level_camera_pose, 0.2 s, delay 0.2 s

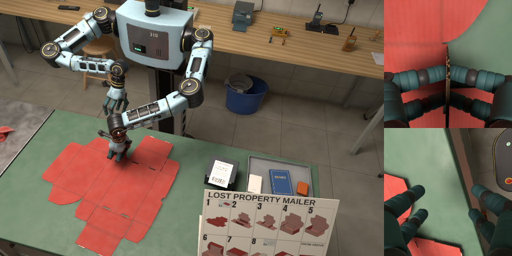R -318 988 991, -18 94 -28, 52 33 79, 57, tips 18 -36 131, 19 37 131, -19 37 131, -19 -36 131. L -263 1027 774, -9 99 14, 36 -10 93, 0, tips 19 5 108, 19 -7 108, -19 -7 108, -19 5 108. Base. Camera 1882, 3 74 67, 100 -5 0
R420747498482594472552533579057t500500500i500500500m500500500r500500500 L434757443491599514536490593000t500500500i500500500m500500500r500500500 B500500500

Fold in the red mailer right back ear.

R435751499482594471551534579057 L420757450481596520480476595000t500489491i500515486m500516485r500486486
